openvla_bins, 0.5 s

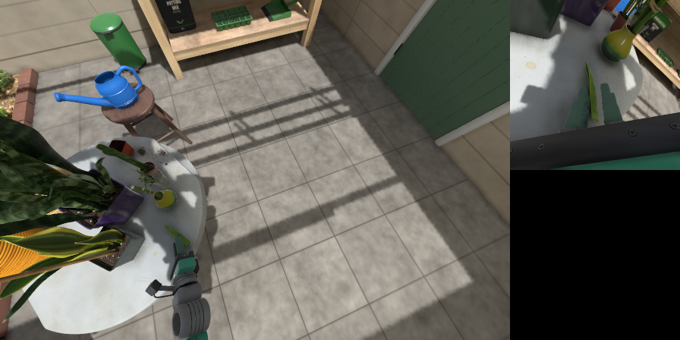R -265 251 582, -47 -55 69, 40 -83 -40, 19. Camera 1222, 0 -36 -93

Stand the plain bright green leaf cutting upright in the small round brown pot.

122 123 131 87 146 140 69
